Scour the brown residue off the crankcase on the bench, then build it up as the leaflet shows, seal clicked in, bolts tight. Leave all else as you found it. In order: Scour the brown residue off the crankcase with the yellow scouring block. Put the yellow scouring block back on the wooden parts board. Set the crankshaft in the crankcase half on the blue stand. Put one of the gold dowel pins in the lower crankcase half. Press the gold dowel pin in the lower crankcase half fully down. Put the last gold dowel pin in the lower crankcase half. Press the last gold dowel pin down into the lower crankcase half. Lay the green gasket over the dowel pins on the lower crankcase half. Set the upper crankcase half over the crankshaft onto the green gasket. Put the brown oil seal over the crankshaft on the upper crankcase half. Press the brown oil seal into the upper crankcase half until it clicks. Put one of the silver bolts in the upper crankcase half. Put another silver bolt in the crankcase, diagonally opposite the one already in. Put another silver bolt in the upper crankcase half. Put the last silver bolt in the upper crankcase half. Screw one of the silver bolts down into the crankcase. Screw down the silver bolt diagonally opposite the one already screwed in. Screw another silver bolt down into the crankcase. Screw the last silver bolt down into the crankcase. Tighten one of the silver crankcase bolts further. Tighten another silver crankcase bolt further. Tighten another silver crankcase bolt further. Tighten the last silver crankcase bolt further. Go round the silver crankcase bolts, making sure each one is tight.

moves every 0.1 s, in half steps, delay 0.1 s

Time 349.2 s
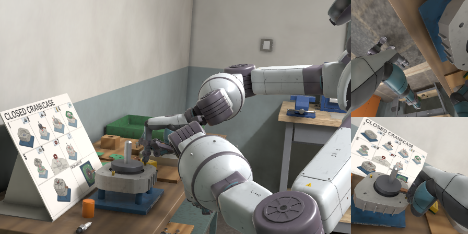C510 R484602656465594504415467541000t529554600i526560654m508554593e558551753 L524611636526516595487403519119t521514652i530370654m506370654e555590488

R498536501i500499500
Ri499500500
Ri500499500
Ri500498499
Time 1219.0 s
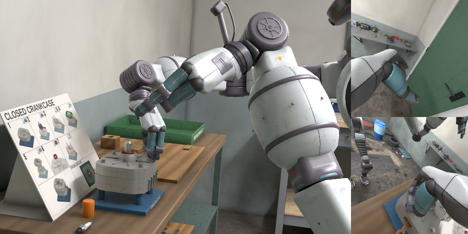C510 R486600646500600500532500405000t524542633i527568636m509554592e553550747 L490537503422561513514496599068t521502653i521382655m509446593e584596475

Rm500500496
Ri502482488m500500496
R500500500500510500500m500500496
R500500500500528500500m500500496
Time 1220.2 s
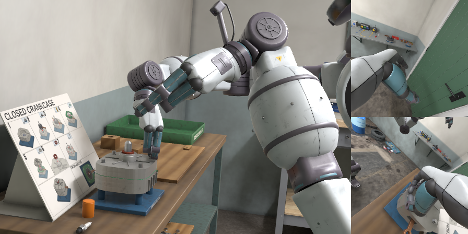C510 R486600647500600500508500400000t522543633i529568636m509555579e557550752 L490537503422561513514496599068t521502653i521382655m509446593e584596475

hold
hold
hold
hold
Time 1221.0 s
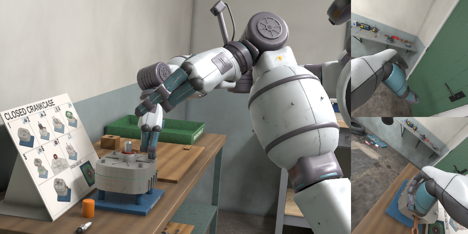C510 R486600647500600500484500401000t520544633i529568636m509556578e561548756 L490537503422561513514496599068t521502653i521382655m509446593e584596475

hold
hold
R497500502501520502500
R497500502500536500500e514478517
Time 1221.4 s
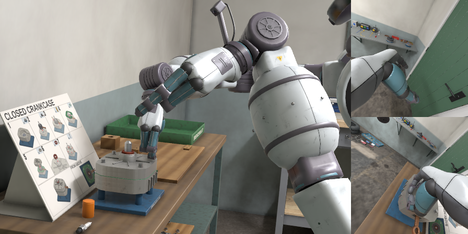C510 R486600647500600500481500402000t520544633i529568636m509556578e562547757 L490537503422561513514496599068t521502653i521382655m509446593e584596475

R497500502500530500500
Rt509519490
hold
hold
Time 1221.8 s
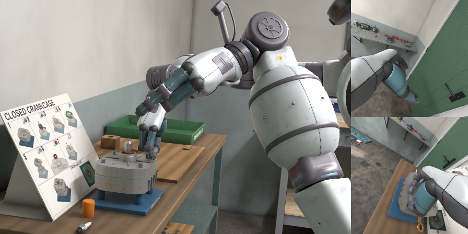C510 R486600647500600500466500406000t521544633i529568636m509556578e564544759 L490537503422561513514496599068t521502653i521382655m509446593e584596475

hold
R494502501500520500500
R495502503500536500500
R493500504500530500500
R493500504
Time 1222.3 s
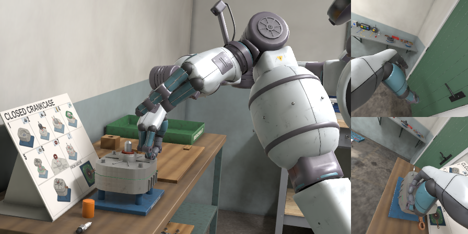C510 R486600647500600500455500411000t522544633i529568636m509556578e565543761 L490537503421561513514496599068t521502653i521382655m509446593e584596475

hold
hold
hold
R498502501t509519489i502484489
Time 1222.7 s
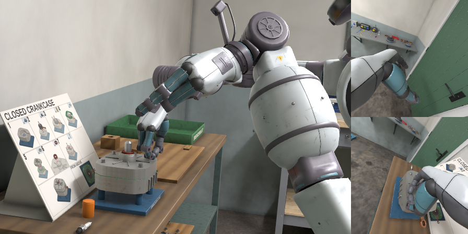C510 R487600647500600500450500413000t522544633i529568636m509556578e565542761 L490537503422561513514496599068t521502653i521382655m509446593e584596475

hold
hold
Rt499516492i502487493
hold
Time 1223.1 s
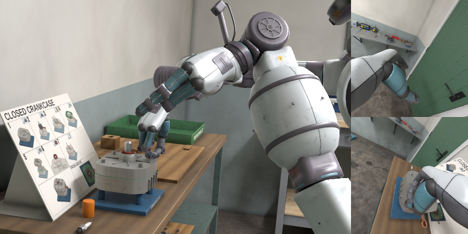C510 R487600647500600500450500413000t528548631i529562632m509556578e565543761 L490537503422561513514496599068t521502653i521382655m509446593e584596475

Rt499515493i502488494m500500501
Rt499508495i501496496m500499504
Rt498496500i499509501m500497509
Rt497488502i498518502m500498513
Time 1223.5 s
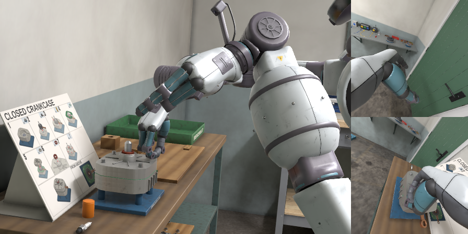C510 R487600647500600500450500413000t527548632i529563633m509556581e565542761 L490537503421561513514496599068t521502653i521382655m509446593e584596475

Rt497487503i498517503
Rt496488502i498510502
Rt499496500
Rt499500499i499500500
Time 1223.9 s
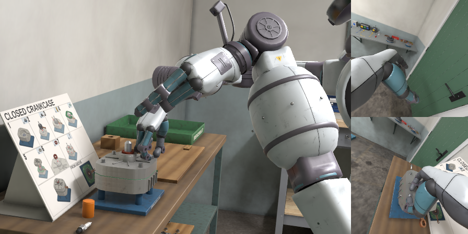C510 R486600647500600500450500414012t524535634i527580636m509554592e565543761 L490537503422561513514496599068t521502653i521382655m509446593e584596475

R500498500
R497498502t500502500
R495498503
Ri500499500
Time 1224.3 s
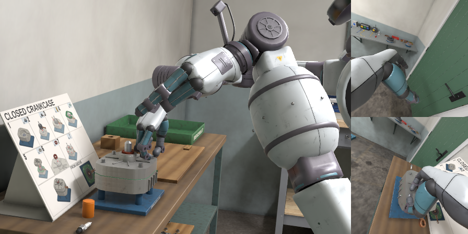C510 R486600647500600500450500413011t524536633i526580636m509554592e565542761 L490537503422561513514496599068t521502653i521382655m509446593e584596475

hold
hold
R500496500
R500476500
R499452498
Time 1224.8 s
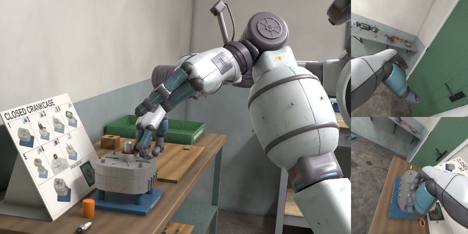C510 R486599647500600500450500413010t524537633i526579636m509554592e565542761 L490537503422561513514496599068t521502653i521382655m509446593e584596475

R498428492e493462495
R495420478500504500500e482454485
R487436443501512502500e464458465
R480468410501518502500e445470442
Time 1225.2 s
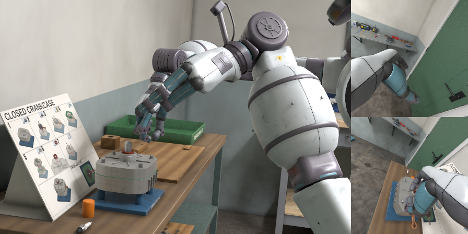C510 R485585645500600499448499415010t524537633i526579636m509554592e564536760 L490537503422561513514496599068t521502653i521382655m509446593e584596475

R477494401500520500500e439478431
R477508410500518500500
R483524436500514500500
R492538461
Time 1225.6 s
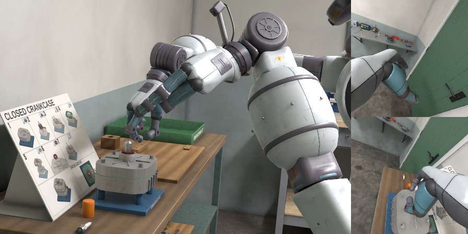C510 R480584626500600500438500422010t524537633i526579636m509554592e553531748 L490538503422561513513496599068t521502653i521382655m509446593e584596474

R496550484
R499552494
R499548498e500520500
R502540499
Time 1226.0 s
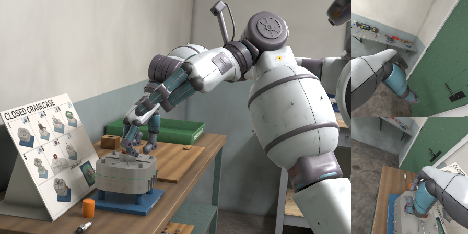C510 R479593623500600500436500423010t524537633i526579636m509554592e549536743 L490537503422561513514496599068t521502653i521382655m509446593e584596475

R500522500
hold
hold
R500500500500502500500
R500500500
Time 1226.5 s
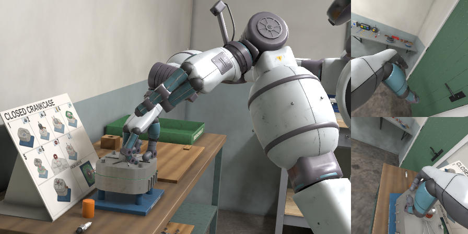C510 R479597622500600500436500423010t524537633i526579636m509554592e549538743 L490537503422561513514496599068t521502653i521382655m509446593e584596475

hold
hold
R500504500
R501510502
R503514501
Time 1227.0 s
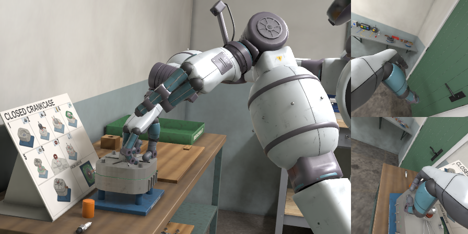C510 R479598622500600500436500424010t524537633i526579636m509554592e549538743 L490537503422561513514496599068t521502653i521382655m509446593e584596475

R501512502
R500506500
hold
hold
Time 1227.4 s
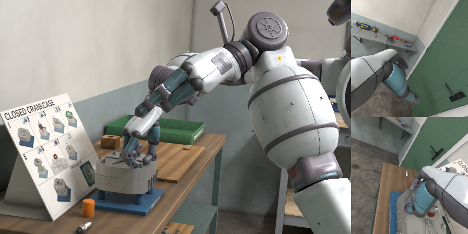C510 R480600623500600500436500424010t524537633i526579636m509554592e549539744 L490537503422561513514496599068t521502653i521382655m509446593e584596475

hold
R500502500500498500500
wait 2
R500502500
hold
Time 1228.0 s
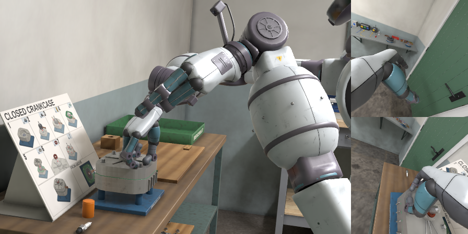C510 R479600623500600500436500423010t524537633i526579636m509554592e549539744 L490537503422561513514496599068t521502653i521382655m509446593e584596475

hold
hold
R500498500500502500500i500498500
Rt500504500i500495500
R500500500500504500500i501495500
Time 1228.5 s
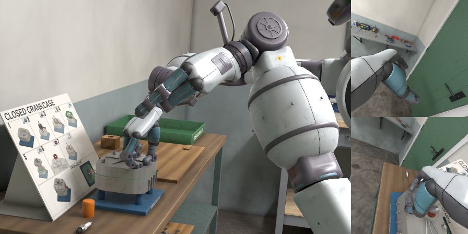C510 R480600623500600500436500423009t524537633i526579636m509554592e549540744 L490537503422561513514496599068t521502653i521382655m509446593e584596475

Ri501495500
Rt501503500i501495500
R500500500500504500500t500503500i500495500
R500498500500520500500t500503500i500495500
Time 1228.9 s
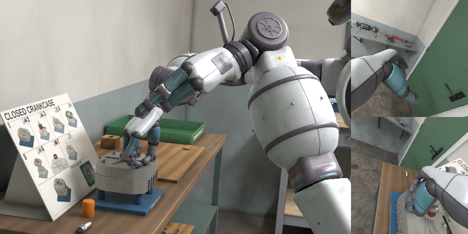C510 R480600623500600500434500424002t524541633i527573636m509554592e549540744 L490537503422561513514496599068t521502653i521382655m509446593e584596475

R500498500500534500500t500499500i500498500
R500498500500526500500t501504497i501495497m500500499
R500500500t501511494i502490493m500500496e498492497
R498500501501502502500t502517491i503485490
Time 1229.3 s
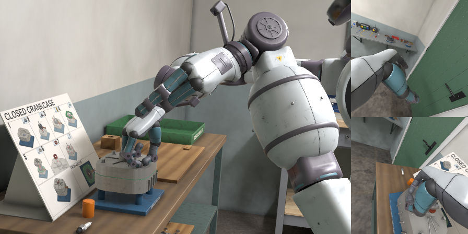C510 R480600622500600500423500436000t524542633i527569636m509554592e549539743 L490537503422561513514496599068t521502653i521382655m509446593e584596475

Rt502514493i503486492m500500496
R500500500500500500500t501513494i502487493m500500496
R500502500500510500500t501515493i500485491m500500496
R501502502500526500500t501517492i501484490m500500496
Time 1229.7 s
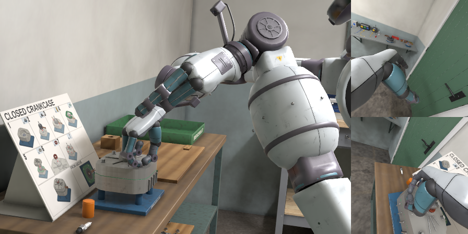C510 R479600623500600500422500437000t525544633i530569635m509554587e549538743 L490537503422561513514496599068t521502653i521382655m509446593e584596475

R501502502500530500500t502517491m500500496
R499502503500518500500m500500496
R499502503m500500496
hold
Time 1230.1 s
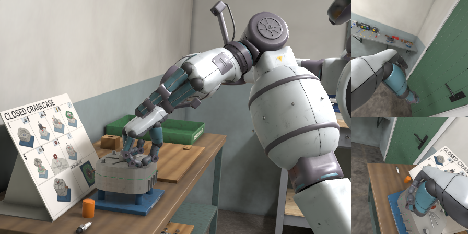C510 R480600622500600500414500450000t523544633i527569635m509554582e548539742 L490537503422561513514496599068t521502653i521382655m509446593e584596475

Rm500501498
R499502503500504500500
R498502505500520500500
R498502505500532500500e491496489
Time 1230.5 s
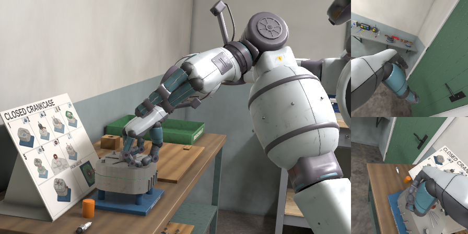C510 R480600622499600500413500451000t523544633i527569635m509555579e548539742 L490537503422561513514496599068t521502653i521382655m509446593e584596475

R500502504502526499500
R499502503502512499500
hold
hold
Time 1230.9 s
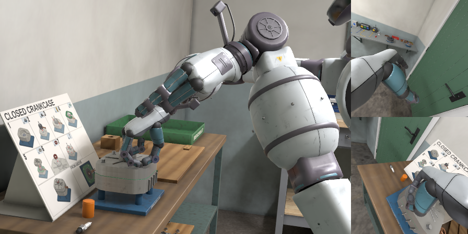C510 R480600623500600500406500465000t522544633i527569635m509555579e547538740 L490537503422561513514496599068t521502653i521382655m509446593e584596475

hold
R500502504500518500500
R500504504500534500500
R500504504500528500500
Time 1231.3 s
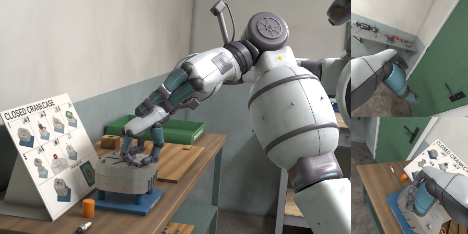C510 R480600623500600500405500469000t523544633i527569635m509555579e546538739 L490537503422561513514496599068t521502653i521382655m509446593e584596475

hold
Rt506517491m500501500
hold
hold
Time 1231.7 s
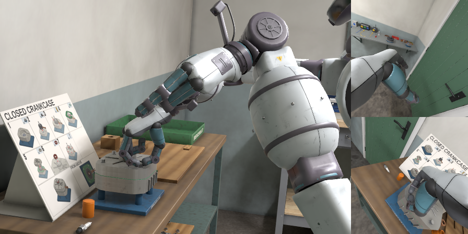C510 R480600623499600500402499480000t522544633i527569635m509556579e545539737 L490537503422561513514496599068t521502653i521382655m509446593e584596475

R501504506500520500500
R501504506500536500500e487498477
R500504504502530499500
hold
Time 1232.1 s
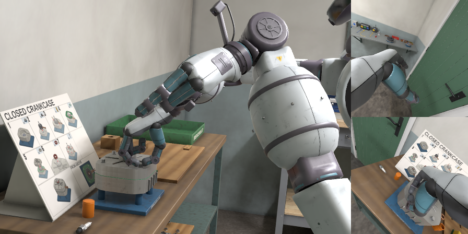C510 R480600623499600500400499495000t521544633i527569636m509556579e544539735 L490537503422561513514496599068t521502653i521382655m509446593e584596475

hold
R501504506
hold
R501504506500512500500
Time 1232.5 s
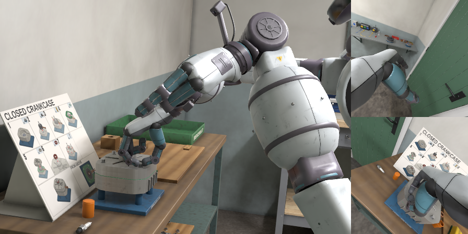C510 R480600623499600500400499497000t521544633i527569636m509556579e543538734 L490538503422561513514496599068t521502653i521382655m509446593e584596475

R501504506499530498500
R501504506499532498500
R501504506502520499500t508517491
hold
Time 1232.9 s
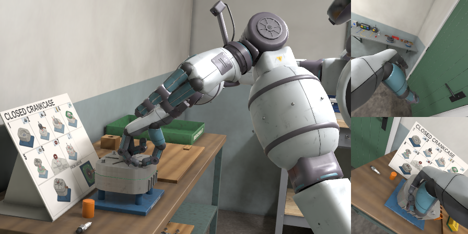C510 R480600623500600500401500511000t521544633i527569636m509556579e541539731 L490538503422561513514496599068t521502653i521382655m509446593e584596475

hold
R501500502500500500500
hold
hold
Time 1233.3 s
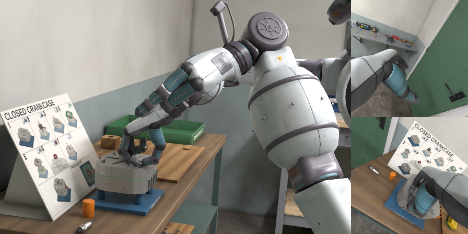C510 R480600623500600501401500513000t521544633i527569636m509556579e541539730 L490537503422561513514496599068t521502653i521382655m509446593e584596475

hold
R500500500500500500500
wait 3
Ri503485491
Rt504508497i501492496
Rt499500500i499500500
Rt499499500i499501500
hold
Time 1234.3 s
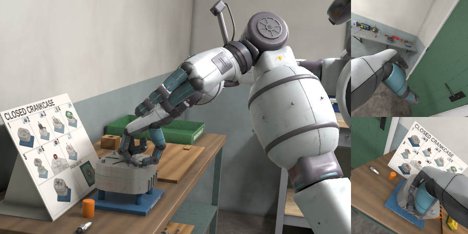C510 R480599623499600500401499513000t521544633i527569636m509556579e541539730 L490537503422561513514496599068t521502653i521382655m509446593e584596475

Rt500498500i500502500
Rt500497500i500502500
Rt501493500i500506500m500500501
Rt502493500i499509499m500499506
Rt502496500m500498509
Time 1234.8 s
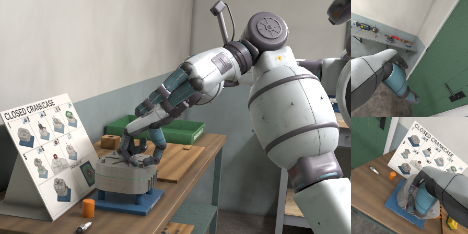C510 R480600623500600500401500513004t521540633i527572636m509556579e541539730 L490537503422561513514496599068t521502653i521382655m509446593e584596475

Rt502500501m500498509
Ri500501500m500500507
Rt501501500m500500505
R501500502
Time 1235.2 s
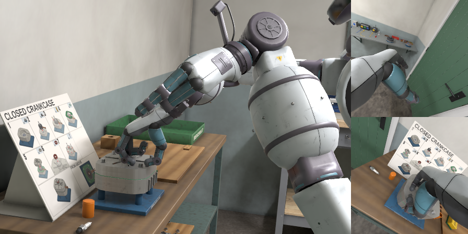C510 R480600623500600500401500513010t523537634i526580635m509554589e541539730 L490537503422561513514496599068t521502653i521382655m509446593e584596475

R501502506500502500500m500500502
hold
hold
hold
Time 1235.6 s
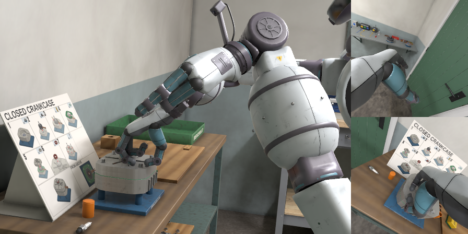C510 R480600623500600500401500514009t524537633i526580635m509554592e541540730 L490537503422561513514496599068t521502653i521382655m509446593e584596475

R500498500
R500482500
R500460500
R496436500e499464498
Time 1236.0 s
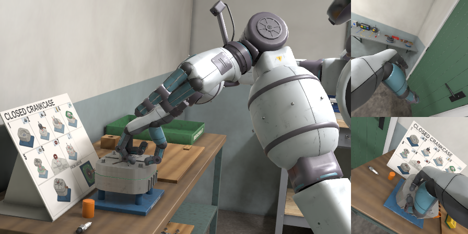C510 R480598623499600500401499514009t524537633i526579635m509554592e541539730 L490537503422561513514496599068t521502653i521382655m509446593e584596475

R489428501e499456498
R458436507499504498500e496462493
R430460514501506497500e492478486
R409480518499508498500e490492483
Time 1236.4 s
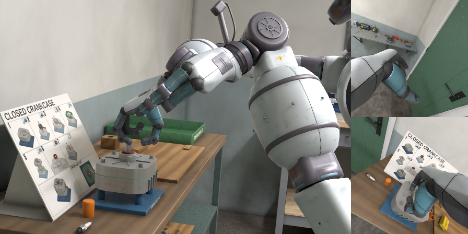C510 R475585624500600500401500516009t524537633i526579635m509554593e541532730 L490537503422561513514496599068t521502653i521382655m509446593e584596475

R409494518500506500500e489498476
R423510518500506500500e491508480
R441518512501504502500e492510482
R462536510499504503500e494520490
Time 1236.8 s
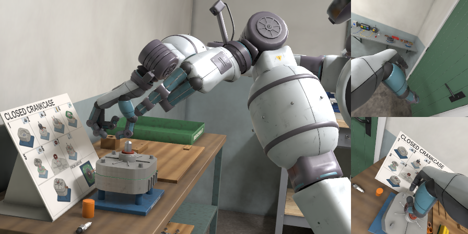C510 R459583627501600500402501519009t524537633i526579635m509554593e539531725 L490537503422561513514496599068t521502653i521382655m509446593e584596475

R477542504
R489548501
R497548499
R501542502
